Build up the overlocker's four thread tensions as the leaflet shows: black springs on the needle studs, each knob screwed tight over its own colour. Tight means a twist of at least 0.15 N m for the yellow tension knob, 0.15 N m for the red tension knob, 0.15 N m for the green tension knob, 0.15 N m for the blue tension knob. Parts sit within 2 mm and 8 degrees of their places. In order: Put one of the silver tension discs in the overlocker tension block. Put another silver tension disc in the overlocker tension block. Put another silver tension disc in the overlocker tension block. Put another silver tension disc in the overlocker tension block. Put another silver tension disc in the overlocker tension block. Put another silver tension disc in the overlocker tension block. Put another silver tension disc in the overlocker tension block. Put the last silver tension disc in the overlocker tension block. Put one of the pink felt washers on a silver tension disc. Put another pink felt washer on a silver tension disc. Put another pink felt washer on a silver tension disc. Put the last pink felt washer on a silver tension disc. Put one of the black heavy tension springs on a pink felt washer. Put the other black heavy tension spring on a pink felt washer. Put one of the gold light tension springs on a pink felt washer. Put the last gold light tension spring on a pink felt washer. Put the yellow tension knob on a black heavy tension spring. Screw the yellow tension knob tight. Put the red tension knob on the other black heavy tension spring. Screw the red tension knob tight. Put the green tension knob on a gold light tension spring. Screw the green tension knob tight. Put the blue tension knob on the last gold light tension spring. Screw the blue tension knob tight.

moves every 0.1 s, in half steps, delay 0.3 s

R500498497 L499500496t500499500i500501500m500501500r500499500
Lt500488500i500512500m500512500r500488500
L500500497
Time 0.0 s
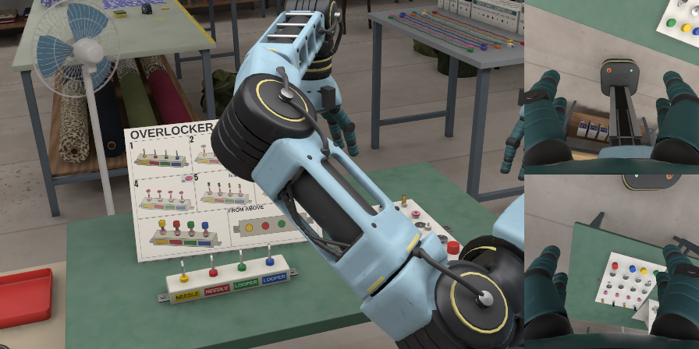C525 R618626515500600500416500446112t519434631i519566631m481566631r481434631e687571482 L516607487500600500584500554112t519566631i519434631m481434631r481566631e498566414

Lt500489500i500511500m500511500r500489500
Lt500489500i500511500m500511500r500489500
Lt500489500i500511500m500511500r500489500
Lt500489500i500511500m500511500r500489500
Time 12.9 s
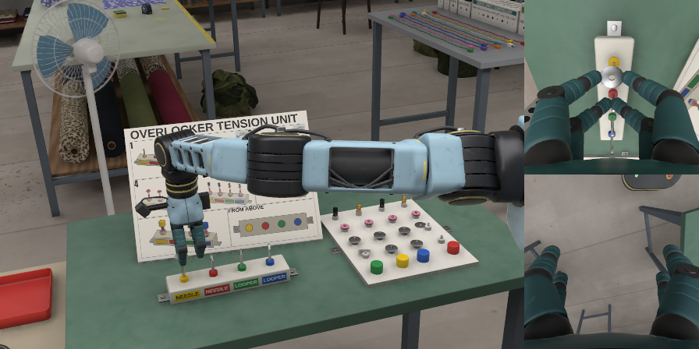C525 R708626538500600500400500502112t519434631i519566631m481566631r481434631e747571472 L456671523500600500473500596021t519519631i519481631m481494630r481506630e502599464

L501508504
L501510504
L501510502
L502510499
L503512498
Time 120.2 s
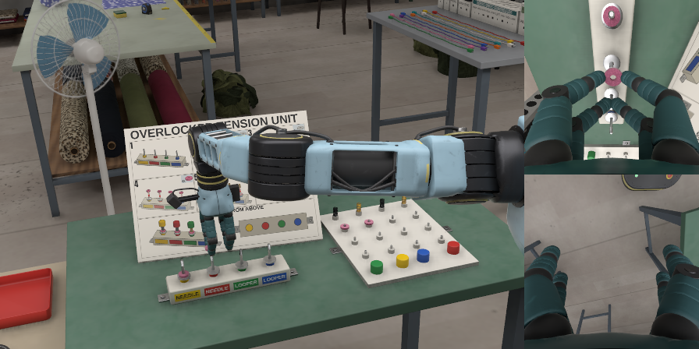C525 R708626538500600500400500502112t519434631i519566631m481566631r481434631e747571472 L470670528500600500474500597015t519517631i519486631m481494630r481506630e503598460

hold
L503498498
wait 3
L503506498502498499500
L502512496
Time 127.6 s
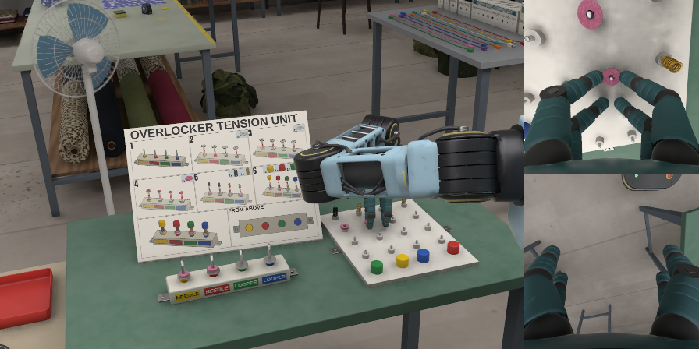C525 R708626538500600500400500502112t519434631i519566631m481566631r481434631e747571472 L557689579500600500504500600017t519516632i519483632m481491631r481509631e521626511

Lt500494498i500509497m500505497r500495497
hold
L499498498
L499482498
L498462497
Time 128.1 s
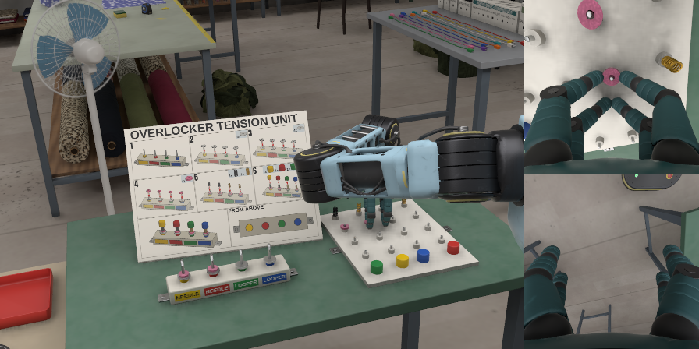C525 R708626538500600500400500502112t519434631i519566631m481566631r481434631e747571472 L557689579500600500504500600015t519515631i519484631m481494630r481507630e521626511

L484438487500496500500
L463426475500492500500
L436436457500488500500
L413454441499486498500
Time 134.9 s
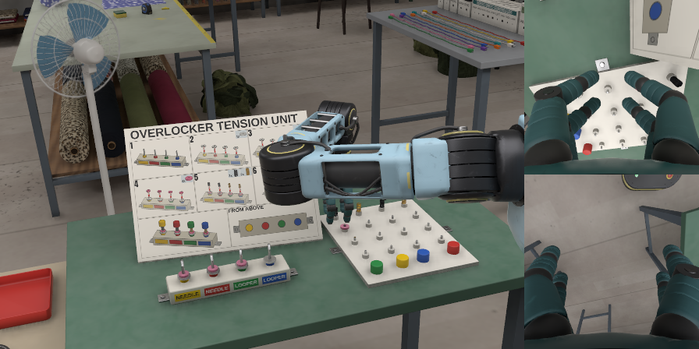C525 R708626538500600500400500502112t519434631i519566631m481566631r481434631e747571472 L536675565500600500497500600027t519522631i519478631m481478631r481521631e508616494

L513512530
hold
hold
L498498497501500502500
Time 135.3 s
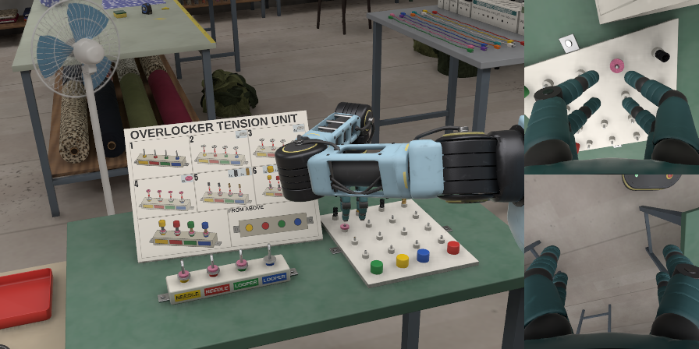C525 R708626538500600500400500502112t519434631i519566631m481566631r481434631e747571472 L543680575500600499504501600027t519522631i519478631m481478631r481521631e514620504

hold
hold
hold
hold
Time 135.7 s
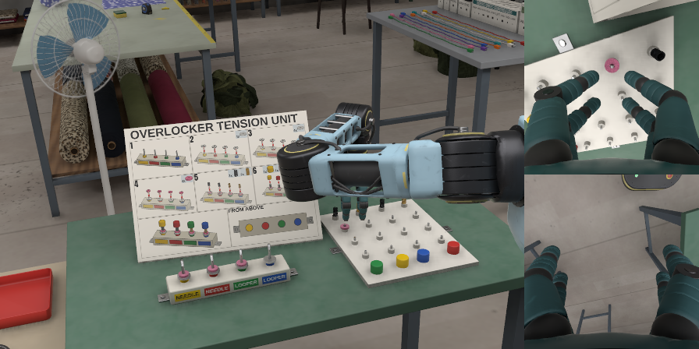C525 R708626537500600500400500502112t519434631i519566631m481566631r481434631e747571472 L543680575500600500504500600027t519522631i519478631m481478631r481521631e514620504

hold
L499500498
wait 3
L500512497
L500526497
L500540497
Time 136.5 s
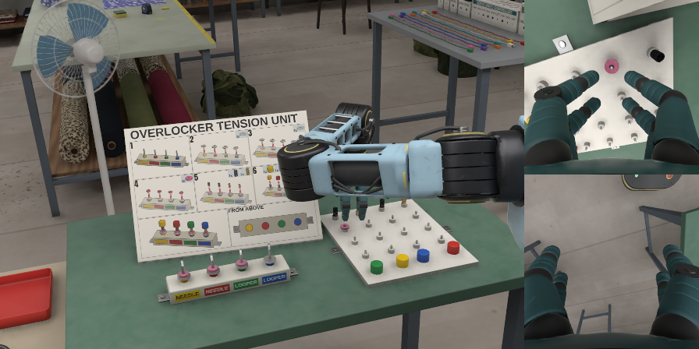C525 R708626538500600500400500502112t519434631i519566631m481566631r481434631e747571472 L542680575500600500504500600027t519522631i519478631m481478631r481521631e514621504

L502542499t500495500i500506500m500504501r500494500
L502536499
L500526500t500495500i500506500m500504500
L499512498t500495500i500506500m500506500r500494500
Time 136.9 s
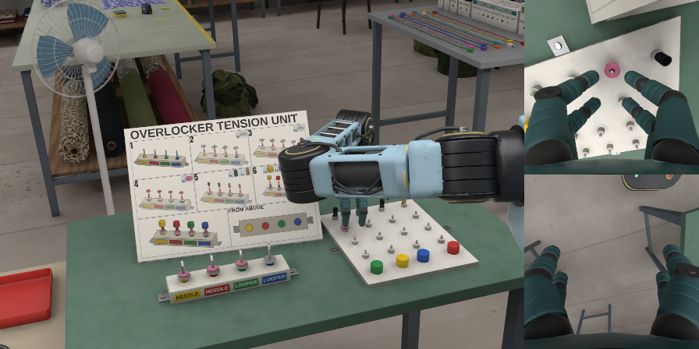C525 R708626538500600500400500502112t519434631i519566631m481566631r481434631e747571472 L543687575500600500504500600023t519520631i519481631m481480631r481519631e514622504

Lt500497500i500501500m500506500r500494500
Lt500501500r500494500
Lm500506500r500494500
Lm500506500r500494500
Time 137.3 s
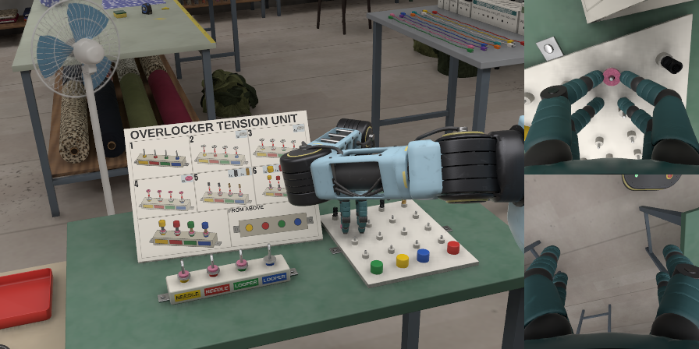C525 R708626537500600500400500502112t519434631i519566631m481566631r481434631e747571472 L543689575500600500504500600016t519516632i519484632m481485631r481513631e515623504

Lt500499500m500506500r500494500
Lm500506500
Lt500497499i500505498m500503498r500497498
Lt500495498i500509497m500506496r500494496
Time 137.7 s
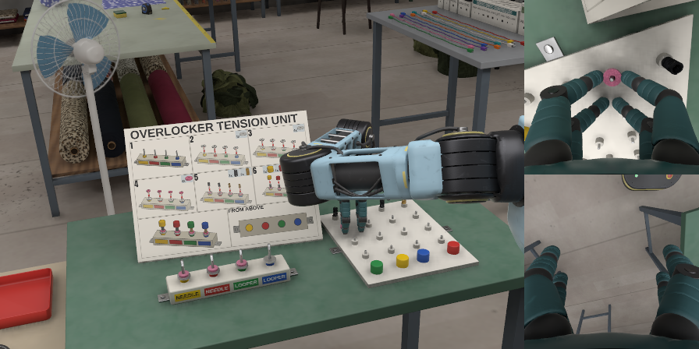C525 R708626538500600500400500502112t519434631i519566631m481566631r481434631e747571472 L542689575500600500504500600018t519518631i519483632m481491631r481507631e515623504

hold
Lt500495498m500506497r500493497
L500496497r500494498
L500482497
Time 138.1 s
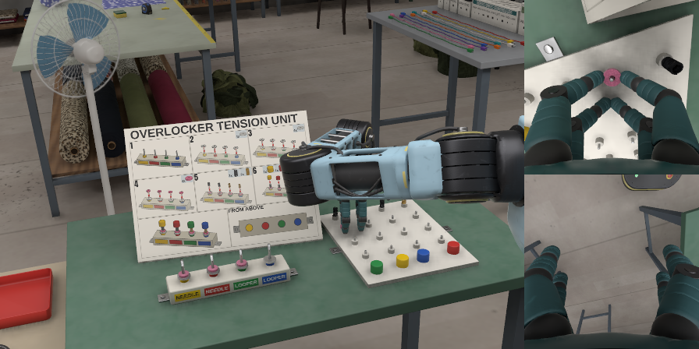C525 R708626538500600500400500502112t519434631i519566631m481566631r481434631e747571472 L542689575500600500504500600015t519516631i519485631m481493630r481505630e515623504

L499464496t500495499
L491440487502496499500
L479426473500490500500
L457430452500484500500
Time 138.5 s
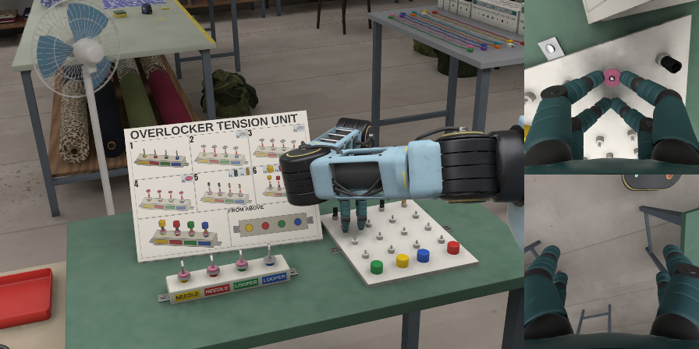C525 R708626538500600500400500502112t519434631i519566631m481566631r481434631e747571472 L542685574500600500504500600015t519516631i519485631m481493630r481505631e514623504

L437446434499480498500
L422458423499476498500
L413464421497476500500
L412468423498476501500
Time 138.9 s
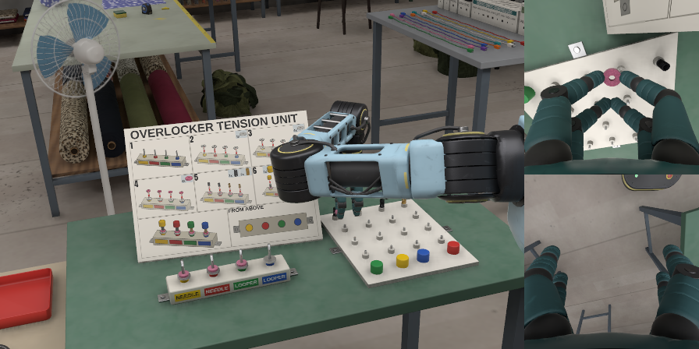C525 R708626538500600500400500502112t519434631i519566631m481566631r481434631e747571472 L536675568500600501496499600015t519516631i519485631m481493630r481505631e509617496

L410472424498476501500
L409478422497478500500
L411486421497482500500
L412496423
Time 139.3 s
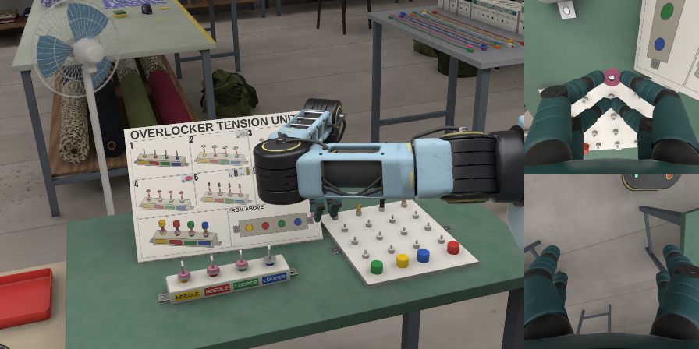C525 R708626537500600500400500502112t519434631i519566631m481566631r481434631e747571472 L521669554500600501481499598015t519516631i519485631m481493630r481505631e503609480

L420504427500496500500
L436512440
L453514457
L476510476
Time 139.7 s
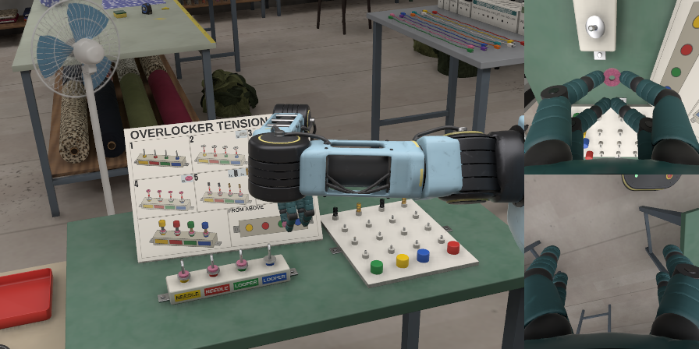C525 R708626537500600500400500502112t519434631i519566631m481566631r481434631e747571472 L504668540500600500473500596015t519516631i519485631m481493630r481505631e502600465

L489504488
hold
hold
hold
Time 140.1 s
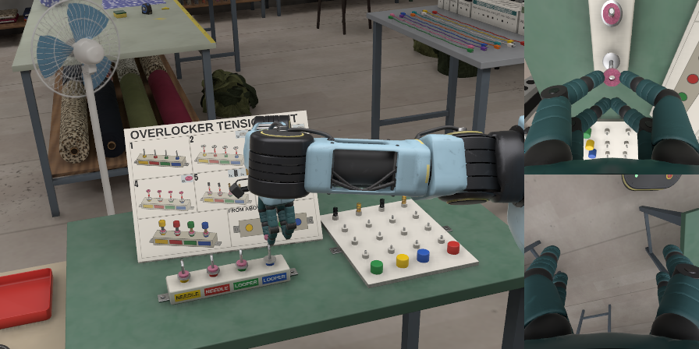C525 R708626538500600500400500502112t519434631i519566631m481566631r481434631e747571472 L499670536500600500473500596015t519516631i519485631m481493630r481505631e503597461

L502506499
L502512499
L500514497
L500512497
L500512497
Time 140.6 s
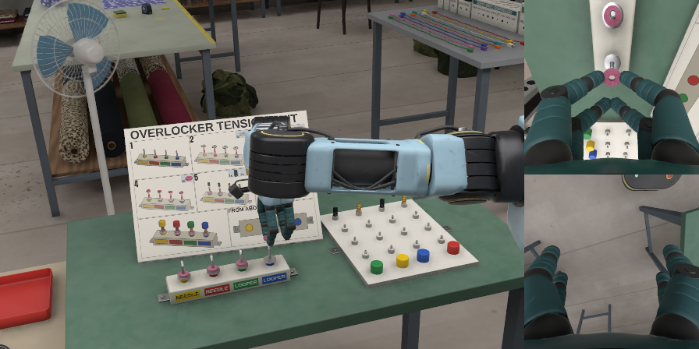C525 R708626537500600500400500502112t519434631i519566631m481566631r481434631e747571472 L499671536500600500473500596015t519516631i519485631m481493630r481505631e503598461

L502514499
L502520499
L502528499
L502532499
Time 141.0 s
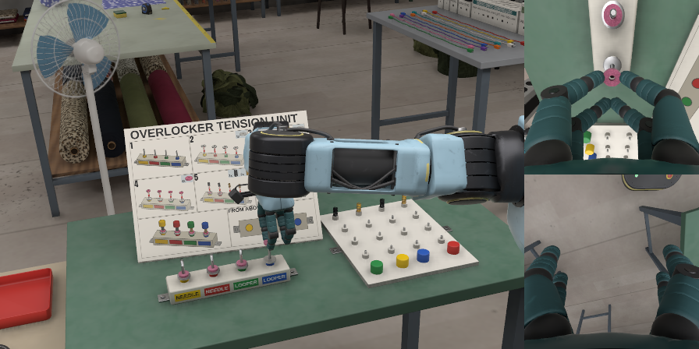C525 R708626537500600500400500502112t519434631i519566631m481566631r481434631e747571472 L499674535500600500473500596015t519516631i519485631m481493630r481505631e503598462

L500532497t500496499i500506498m500505498r500496498
L500524497t500499500i500502500m500502500r500498500
L500516497t500501500i500499500m500499500r500501500
Lt500503500i500497500m500497500r500503500
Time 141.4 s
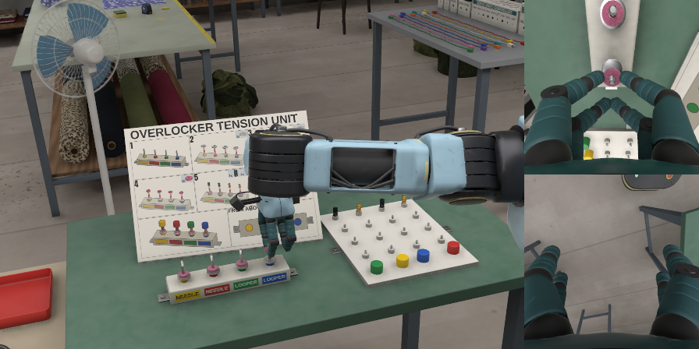C525 R708626538500600500400500502112t519434631i519566631m481566631r481434631e747571472 L499679536500600500473500596015t519516631i519485631m481493630r481505631e502599463

Lt500505500i500495500m500495500r500505500
Lt500508500i500492500m500488500r500515500
Li500494500
Lt500501500i500499500
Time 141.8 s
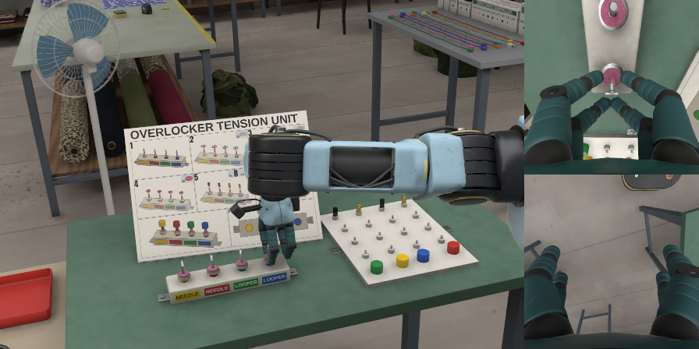C525 R708626537500600500400500502112t519434631i519566631m481566631r481434631e747571472 L499681535500600500473500596021t519519631i519482631m481490631r481508631e502599464

L502496499t500498500m500496500
L502482499t500497500m500498500
L502462499t500494500i500505500m500503500r500496500
L503434500t500497499i500504499m500503499r500496499
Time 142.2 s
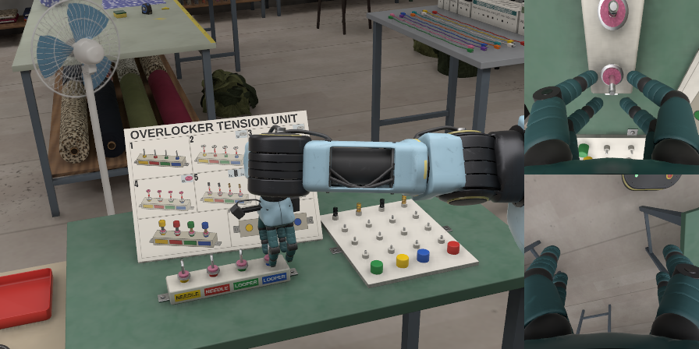C525 R708626538500600500400500502112t519434631i519566631m481566631r481434631e747571472 L499681536500600500473500596030t519524631i519477632m481480631r481520631e502599464

L511416505t500495498i500508497m500508498r500492498
L537428528500502500500t500498500i500503499m500502500r500498500
L564458553500504500500t500496499i500506498m500505499r500495499
L583488574497508500500t500500501i500499501m500498501r500502501
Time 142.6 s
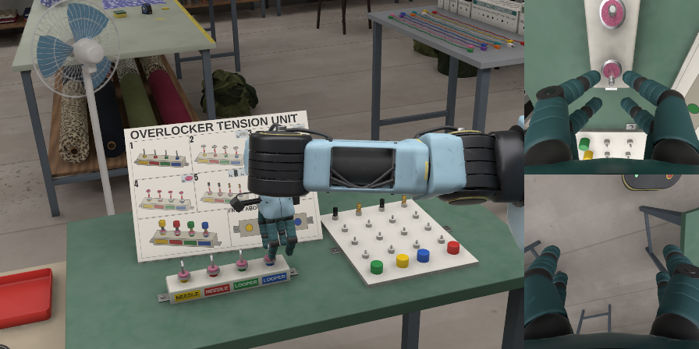C525 R708626538500600500400500502112t519434631i519566631m481566631r481434631e747571472 L499674536500600500473500596021t519519631i519481631m481482631r481518631e503597462

L592506582499512498500t500499500i500503500m500503500r500497500
L593514581500512500500t500501501i500497501m500498501r500502501
L594516578502512499500i500498501
L594516578503512500500e523548596
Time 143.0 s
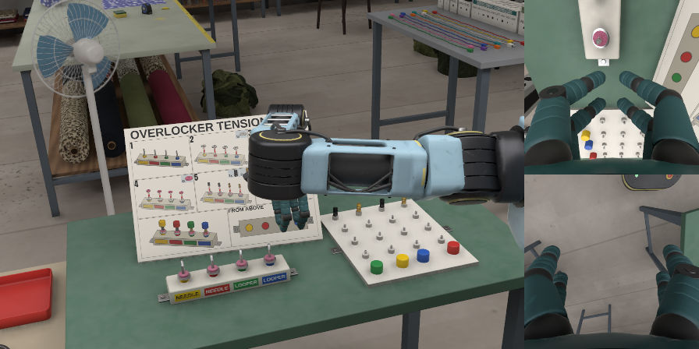C525 R708626538500600500400500502112t519434631i519566631m481566631r481434631e747571472 L512667547500600499478501597015t519516631i519485630m481485630r481515631e502604472

L592518580503512500500
L593518581501512502500r500501500
L593520581500512500500
L592520580502512499500
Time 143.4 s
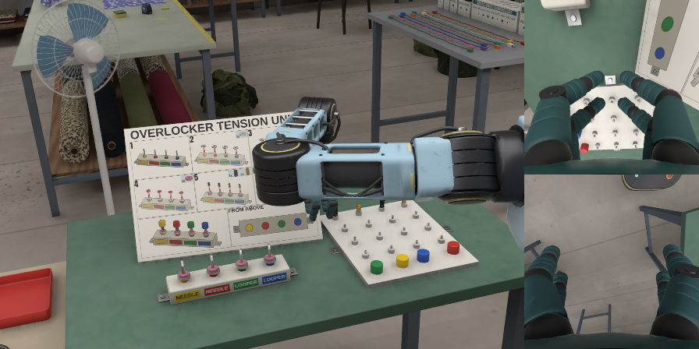C525 R708626537500600500400500502112t519434631i519566631m481566631r481434631e747571472 L528670562500600500485500599017t519517631i519484631m481484631r481516631e506613489

L594522578503514500500
L593520577503514500500
L592520580503512500500
L588520577503512500500
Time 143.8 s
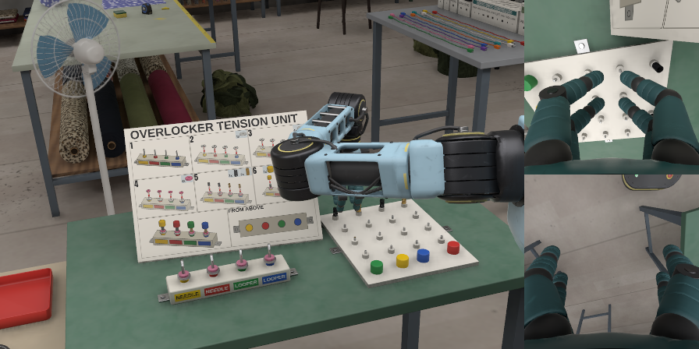C525 R708626538500600500400500502112t519434631i519566631m481566631r481434631e747571472 L543674575500600499491501600017t519517631i519483631m481484631r481517631e515620506

L585520573503512500500
L571516560503510500500
L553512544503508500500
L530506525503506500500
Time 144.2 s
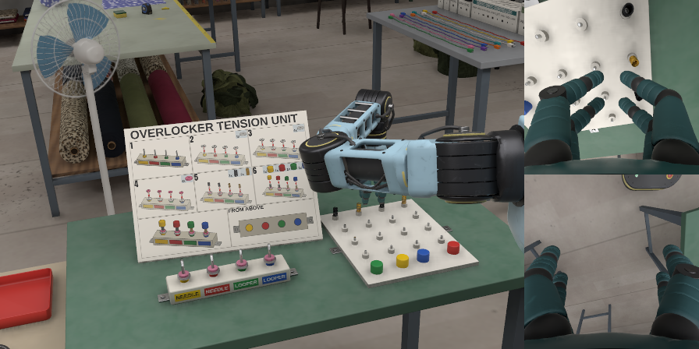C525 R708626538500600500400500502112t519434631i519566631m481566631r481434631e747571472 L559677589500600499499501600017t519517631i519483631m481483631r481517631e530623521

hold
hold
hold
hold
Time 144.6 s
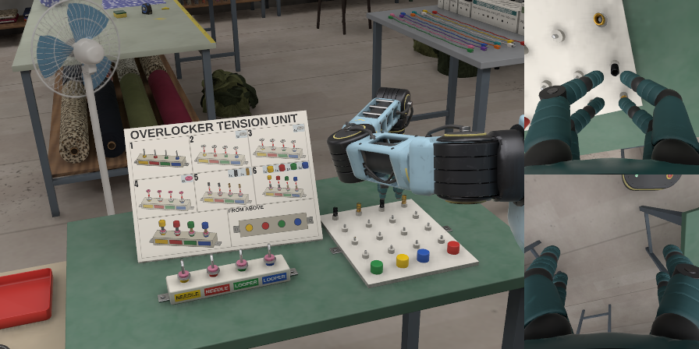C525 R708626538500600500400500502112t519434631i519566631m481566631r481434631e747571472 L568679597500600499504501600017t519517631i519483631m481483631r481517631e539623526

hold
hold
L499510498
L497520500
L499530498
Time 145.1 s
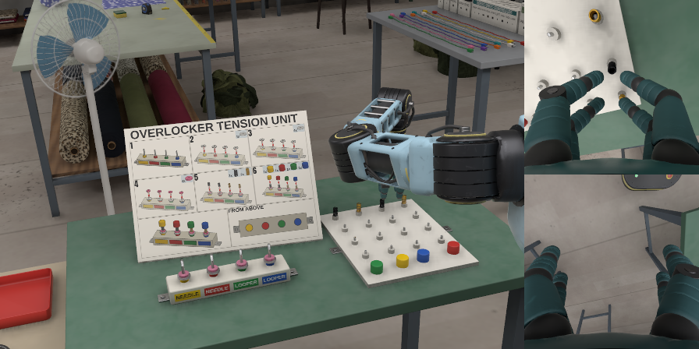C525 R708626538500600500400500502112t519434631i519566631m481566631r481434631e747571472 L568680597500600500504500600017t519517631i519483631m481483631r481517631e539623526

L499530498t500495500i500505500m500504500r500495500
L499526498
L499518498t500495500i500505500m500505500r500495500
Lt500495500i500505500m500505500r500495500
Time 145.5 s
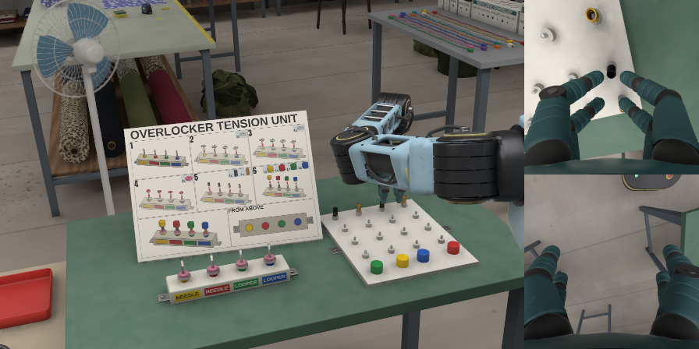C525 R708626538500600500400500502112t519434631i519566631m481566631r481434631e747571472 L568685597500600500504500600013t519515631i519485631m481485631r481515631e539625526

Lt500499500i500501500m500505500r500495500
Lm500505500r500495500
Li500500499m500505500r500495500
Lm500505500r500495500
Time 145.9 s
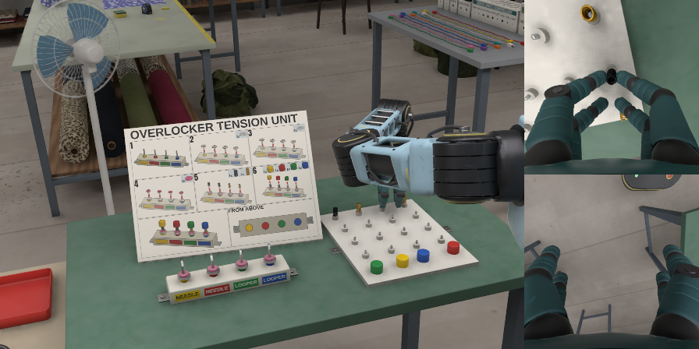C525 R708626538500600500400500502112t519434631i519566631m481566631r481434631e747571472 L568686597500600500504500600008t519512632i519488632m481490631r481510631e540626526

Lt500496498i500506498m500503498r500496498
Lt500494498i500509497m500505497r500495497
hold
Lr500495497
L499496498
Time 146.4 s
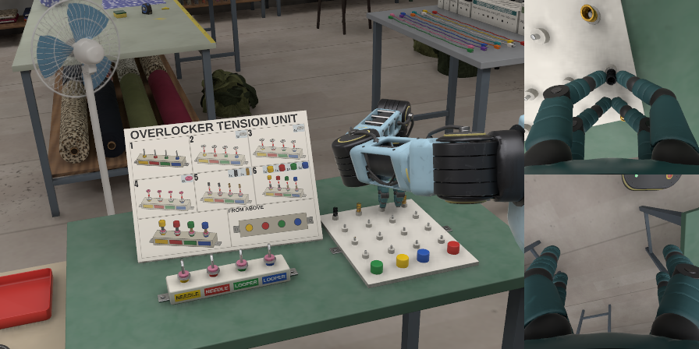C525 R708626538500600500400500502112t519434631i519566631m481566631r481434631e747571472 L568687597500600500504500600006t519511631i519488631m481493630r481506631e540626526

L498482497
L495464493
L477448477500498500500
L455442456500496500500
L431450433500492500500
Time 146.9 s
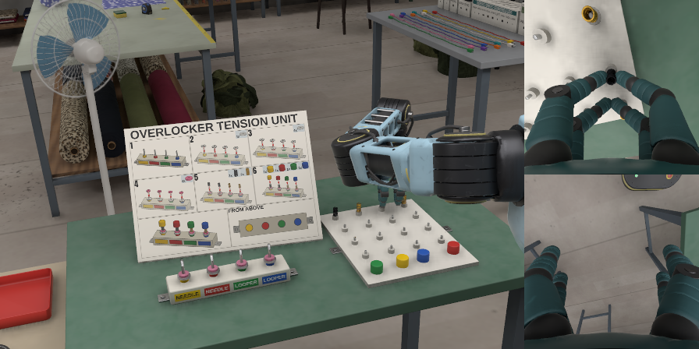C525 R708626538500600500400500502112t519434631i519566631m481566631r481434631e747571472 L567684597500600500504500600006t519511631i519488631m481493630r481506630e539625526

L418464421499490498500
L411474414499490498500
L408478410499490498500
L407478412497490500500
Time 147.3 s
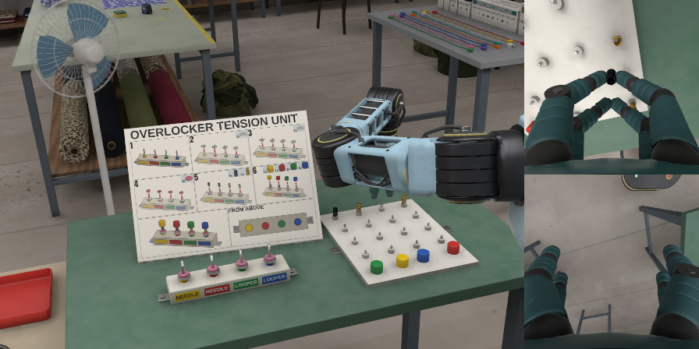C525 R708626537500600500400500502112t519434631i519566631m481566631r481434631e747571472 L556675586500600501500499600006t519511631i519488631m481493630r481506630e526622517

L404478415497490500500
L401478418497490500500
L397478423497490500500
L394478428497490500500
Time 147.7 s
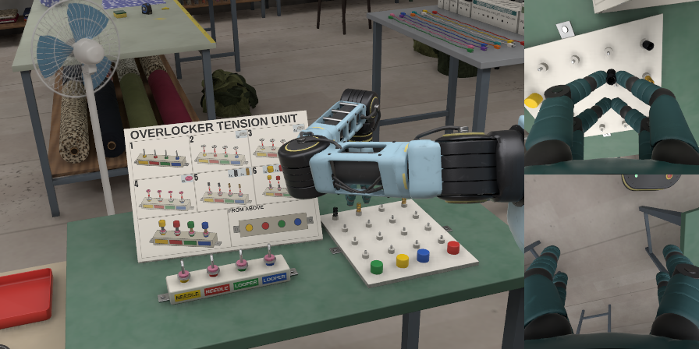C525 R708626537500600500400500502112t519434631i519566631m481566631r481434631e747571472 L541672573500600501494499600006t519511631i519488631m481493630r481506630e512618501

L391478435497490500500
L388482437498490501500
L389486439500490500500
L388490437500490500500
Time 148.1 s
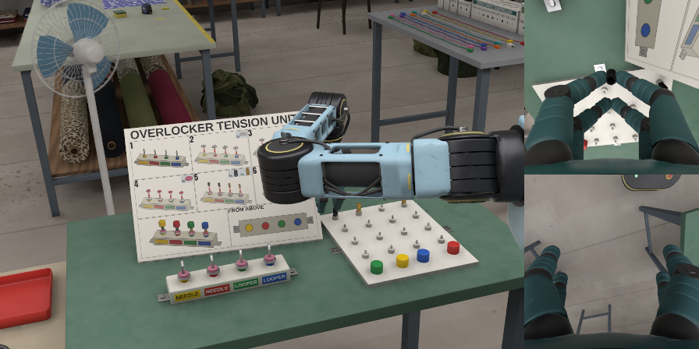C525 R708626537500600500400500502112t519434631i519566631m481566631r481434631e747571472 L523668560500600500488500599006t519511631i519488631m481493630r481506630e504611485

L389494439500490500500
L388498437498490501500
L388498437498490501500
L389500439498490501500
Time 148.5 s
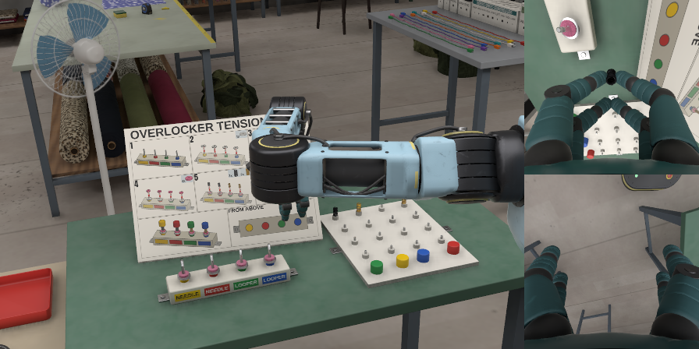C525 R708626537500600500400500502112t519434631i519566631m481566631r481434631e747571472 L503666549501600501482499598006t519511631i519488631m481493630r481506630e502604472

L389500439500490500500
L389500439501492502500
L389500436500494503500
L393502438500496503500e500500490
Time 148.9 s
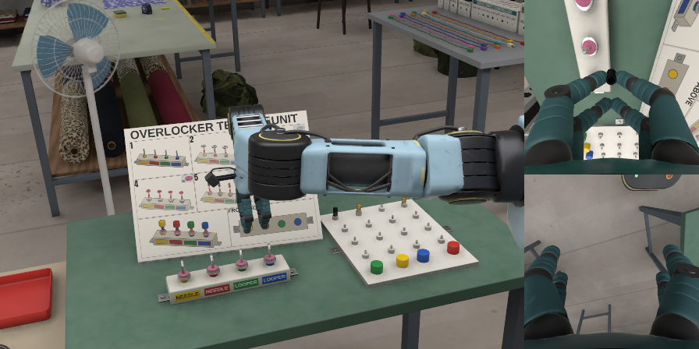C525 R708626538500600500400500502112t519434631i519566631m481566631r481434631e747571472 L480666537501600500476500597006t519511631i519488631m481493630r481506630e502600465

L401504442e499508498
L421510453
L443514467
L470510482
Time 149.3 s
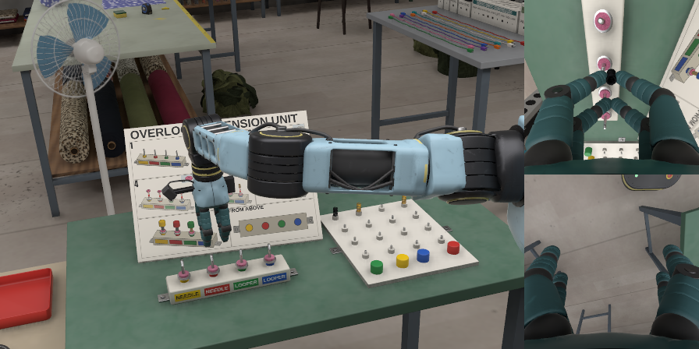C525 R708626537500600500400500502112t519434631i519566631m481566631r481434631e747571472 L463667528501600500473500596006t519511631i519488631m481493630r481506630e502599463

L489504491
hold
hold
hold
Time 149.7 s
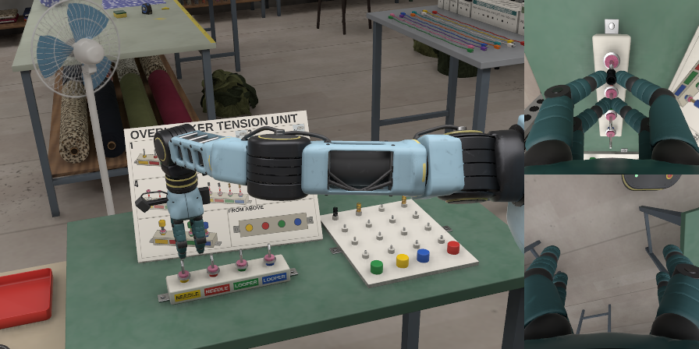C525 R708626538500600500400500502112t519434631i519566631m481566631r481434631e747571472 L456669524501600500473500596006t519511631i519488631m481493630r481506630e502600464

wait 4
L504500499
hold
L503504500
L502508499
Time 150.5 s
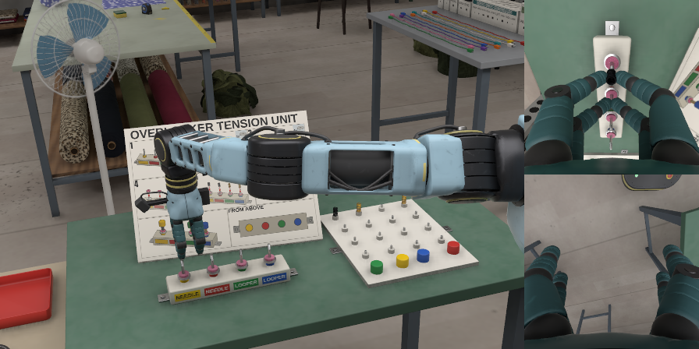C525 R708626538500600500400500502112t519434631i519566631m481566631r481434631e747571472 L456669524500600500473500596006t519511631i519488631m481493630r481506630e502600464

L502510499
L502512499
L502518499
L503526498
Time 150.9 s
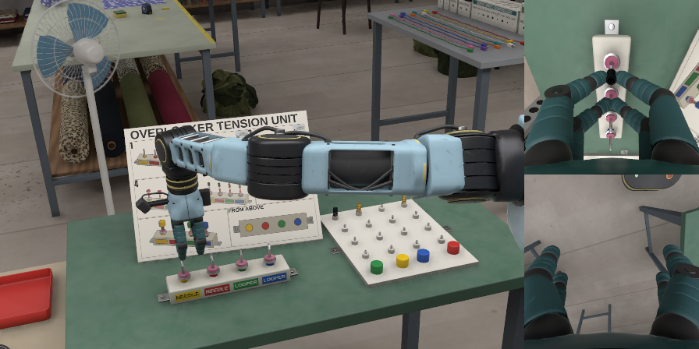C525 R708626538500600500400500502112t519434631i519566631m481566631r481434631e747571472 L456671524500600500473500596006t519511631i519488631m481493630r481506630e502600465

L503532498
L503530498t500496499i500506499m500504499r500496499
L502522499t500499500i500502500m500501500r500499500
L502514499t500501500i500499500m500499500r500501500
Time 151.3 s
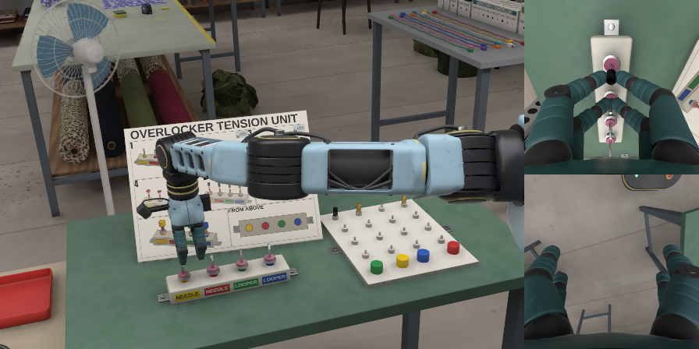C525 R708626538500600500400500502112t519434631i519566631m481566631r481434631e747571472 L456675524500600500473500596006t519511631i519488631m481493630r481506630e502601466

Lt500503500i500497500m500497500r500503500
Lt500505499i500495499m500495499r500505499
Lt500506499i500494499m500492500r500508500
Lt500504500i500498500r500508501
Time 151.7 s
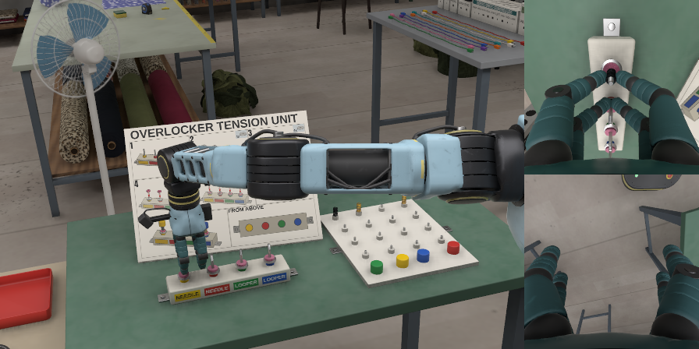C525 R708626538500600500400500502112t519434631i519566631m481566631r481434631e747571472 L456678524500600500473500596010t519512631i519486632m481492631r481508631e502602467

Lt500501500m500495501r500506501
L500496497i500501500
L500482497m500498500
L503464498
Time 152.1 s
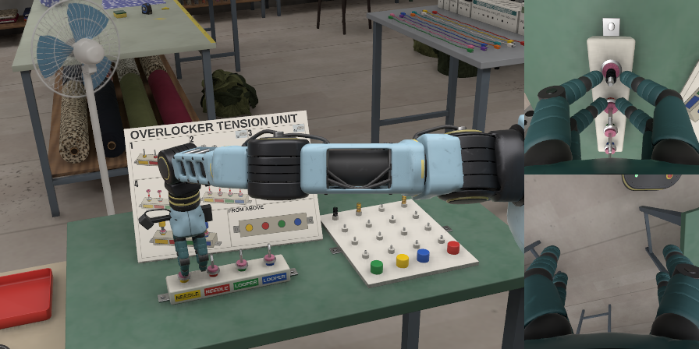C525 R708626538500600500400500502112t519434631i519566631m481566631r481434631e747571472 L456679524500600500473500596019t519518631i519482631m481485631r481515631e502602467

L512438504m500499500
L527424511
L557438526501498502500
L585466541500496503500
